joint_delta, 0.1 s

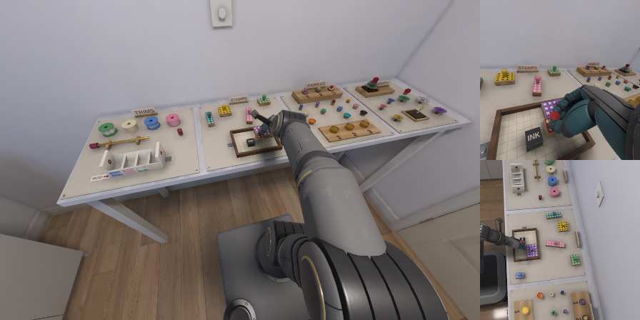R joints 20 -26 6 133 12 26 34, 431 -49 73, 39 37 -84, 69 -72 0, 11, tips 12 28 104, 18 52 105, 3 51 104. Torso joints 316. Camera 12 140 475, 60 -15 -79, -25 -97 0

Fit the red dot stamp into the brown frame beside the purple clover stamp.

R517503519494491511525489t501510497i499493498m500498499
